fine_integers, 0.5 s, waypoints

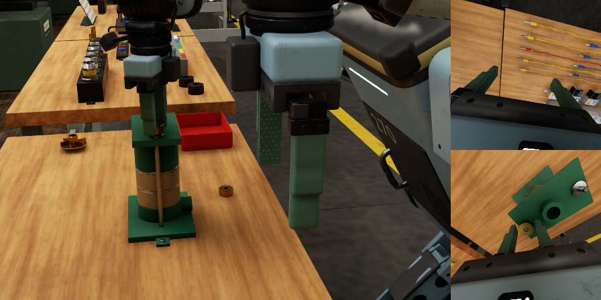R 521 -43 209, -1 1 -100, -40 -92 -1, 36. L 420 458 327, 0 0 -100, 0 100 0, 110. Base. Camera 520 867 516, -12 -92 -37, -99 13 -1
52148,-4313,20904,-30692,6366,136,3648,41950,45773,32658,-21,31416,7,11000,0,0,0

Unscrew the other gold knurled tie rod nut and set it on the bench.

52172,-4299,20919,-22732,21666,154,2448,41942,45771,32679,-22,31411,9,11000,2,5,2
